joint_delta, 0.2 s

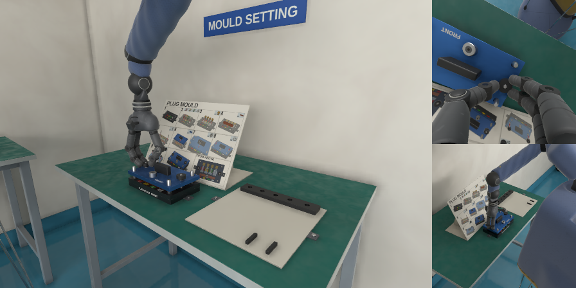R joints 96 23 -112 118 -70 -4 54, 605 -20 858, 0 0 -100, -64 77 0, 17, tips 0 -21 176, 15 19 177, -15 19 178. Torso joints 714. Base. Camera 378 -854 1136, 51 82 -26, 85 -53 -1

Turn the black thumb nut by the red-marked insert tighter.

R493501510501489497613485t500527487i500481492m500478491 B500500500
